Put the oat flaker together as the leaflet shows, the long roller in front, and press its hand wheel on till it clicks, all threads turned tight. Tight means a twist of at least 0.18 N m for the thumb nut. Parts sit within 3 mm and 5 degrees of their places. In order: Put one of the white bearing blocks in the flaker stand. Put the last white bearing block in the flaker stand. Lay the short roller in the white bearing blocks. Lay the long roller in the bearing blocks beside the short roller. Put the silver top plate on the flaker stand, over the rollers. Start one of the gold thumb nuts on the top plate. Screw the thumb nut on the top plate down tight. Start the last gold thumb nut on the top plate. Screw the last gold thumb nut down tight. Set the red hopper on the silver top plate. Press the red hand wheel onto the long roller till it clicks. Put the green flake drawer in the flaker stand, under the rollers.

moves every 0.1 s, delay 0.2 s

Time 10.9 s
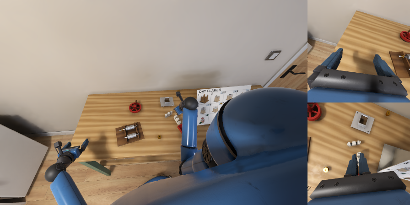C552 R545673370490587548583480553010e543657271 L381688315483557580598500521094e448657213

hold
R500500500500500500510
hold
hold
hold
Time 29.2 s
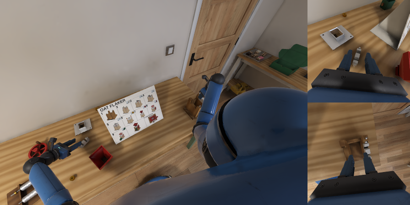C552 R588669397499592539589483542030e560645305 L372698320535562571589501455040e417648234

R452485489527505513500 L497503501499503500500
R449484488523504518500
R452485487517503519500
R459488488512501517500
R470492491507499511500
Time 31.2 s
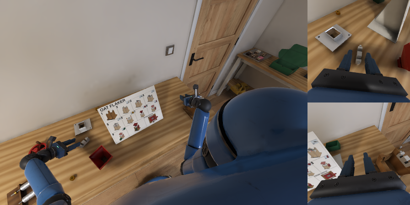C552 R553658387477557579596500528030e544656271 L370699320540563567586500449040e412645237

L510515509
L508516509500499500500
L506515508
L505512507
L503509505
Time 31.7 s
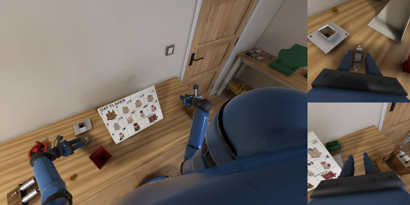C552 R553658387477557579596500528030e544656271 L375707324539563567586500449040e412645239

L501505503
hold
hold
hold
L500499499500500500472
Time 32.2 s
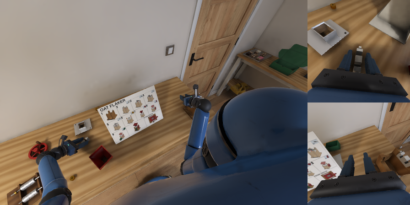C552 R553658387477557579596500528030e544656271 L376711327539563567586500450040e411644241

hold
L500500500
hold
hold
hold
hold
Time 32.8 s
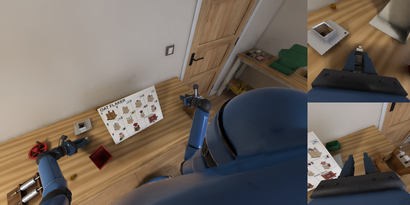C552 R553658387477557579596500528030e544656271 L376711327539563567586500450018e411644241

L500500500500500500493
L500494500
L500485500
L500476499
L500468497501500501500
L497463494501495502500
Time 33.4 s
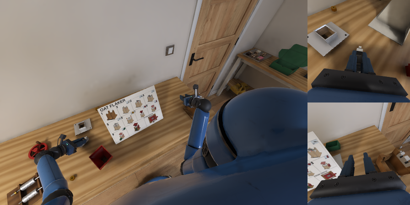C552 R553658387477557579596500528030e545656271 L376707327539563567586500450017e413644240

L494459490501487502500
L492456485501479501500
L491453482501473501500
L490449481501469500500
L489448481501468500500
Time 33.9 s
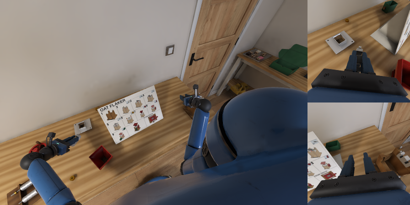C552 R553658387477557579596500528030e545656271 L373685321520564575596503472017e424651231

L489451481501471501500
R500500500 L490456483500474501500
L492465486500480501500
L495477491500489501500
L497487495
